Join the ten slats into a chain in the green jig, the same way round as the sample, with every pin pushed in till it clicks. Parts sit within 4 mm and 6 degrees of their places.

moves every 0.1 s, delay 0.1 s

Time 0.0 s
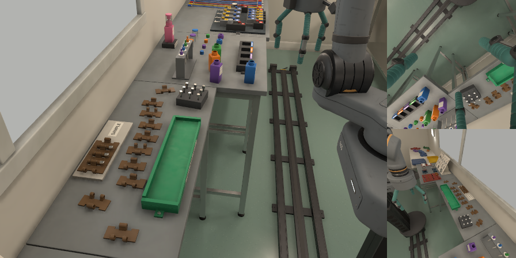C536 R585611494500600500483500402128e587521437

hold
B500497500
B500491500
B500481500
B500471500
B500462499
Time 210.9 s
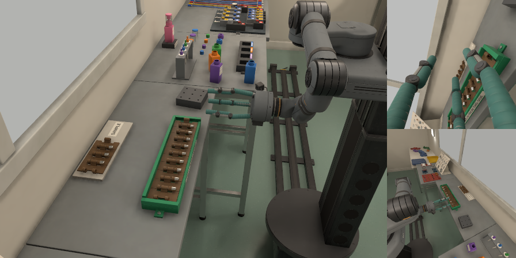C536 R519653491401499516513550586063e589606444

hold
hold
hold
hold
hold
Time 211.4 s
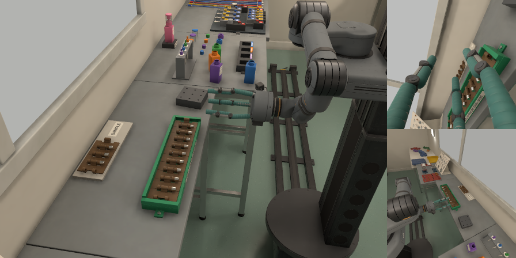C536 R519653491401499516513550586063e589606444

done
